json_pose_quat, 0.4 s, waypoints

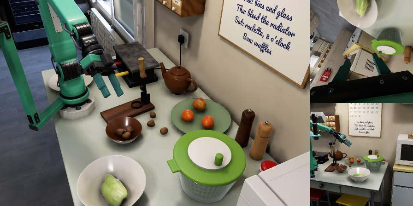R 351 -243 341, 66 -45 -60, 15 86 -49, 60. Camera 706 -834 821, -28 74 -61, 94 35 0
{"arm": {"position": [0.351, -0.243, 0.341], "rotation": [0.361, -0.022, 0.894, -0.263], "gripper": 0.060}}

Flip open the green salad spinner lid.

{"arm": {"position": [0.418, -0.246, 0.290], "rotation": [0.448, 0.315, 0.833, -0.074], "gripper": 0.049}}
